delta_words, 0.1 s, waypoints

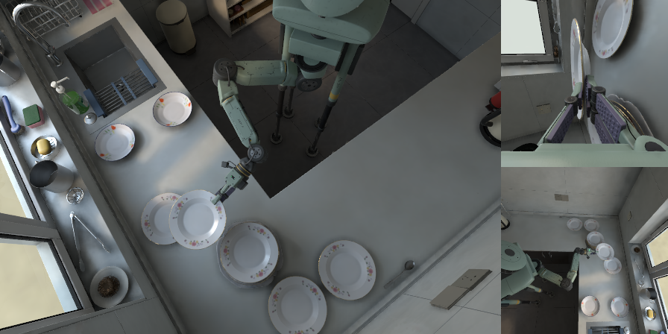R -184 1077 233, -68 33 -66, 23 94 24, 4. Base. Camera 2053, -4 95 32, 100 5 0

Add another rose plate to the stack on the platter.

R right 50 up 5 near 30 ccw 7 close 4 B500500500
